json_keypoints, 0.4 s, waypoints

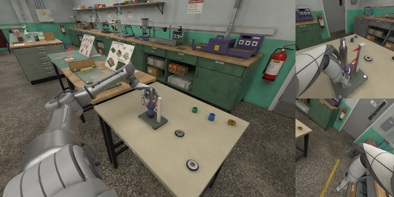R 577 -310 1108, 0 0 -100, 100 0 0, 104, tips 9 -10 133, 25 112 135, 7 113 135, -11 113 131. L 555 542 865, -14 -51 -85, -97 26 0, 21, tips 15 -25 122, 17 -75 123, 7 -48 68, -11 -47 60. Base. Head 49 32. Camera 113 69 1310, 56 64 -53, 75 -66 0
{"right": {"points": [577.8, -310.4, 1227.5, 515.6, -310.4, 1107.7, 639.3, -310.4, 1107.4], "thumb": [8.8, -9.9, 133.1], "index": [24.9, 112.2, 134.9], "middle": [6.5, 112.7, 135.3], "ring": [-11.4, 113.1, 131.4]}, "left": {"points": [571.6, 602.9, 966.8, 535.1, 546.9, 865.0, 574.6, 536.2, 864.9], "thumb": [15.4, -24.5, 121.7], "index": [17.4, -75.0, 123.4], "middle": [7.0, -48.2, 67.8], "ring": [-11.5, -46.9, 60.2]}, "base": [0.0, 0.0, 0.000], "head": [0.852, 0.553]}

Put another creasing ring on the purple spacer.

{"right": {"points": [577.5, -310.4, 1227.6, 515.5, -310.3, 1107.7, 639.2, -310.3, 1107.5]}, "left": {"points": [571.2, 605.2, 972.0, 533.2, 549.2, 870.3, 577.3, 538.0, 870.2], "thumb": [15.3, -21.6, 121.7], "index": [16.5, -80.3, 123.4], "middle": [7.0, -47.0, 78.7], "ring": [-11.3, -43.5, 70.1]}, "base": [0.0, -0.1, 0.000], "head": [0.849, 0.554]}
